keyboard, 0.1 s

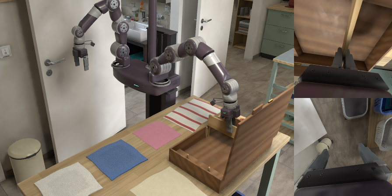R -419 718 1763, 0 100 0, 70 0 -72, 94. L 416 830 1216, 13 98 -13, 73 0 68, 12. Base. Camera 953, 0 47 88, 100 0 0

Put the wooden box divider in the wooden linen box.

L> f2 x12
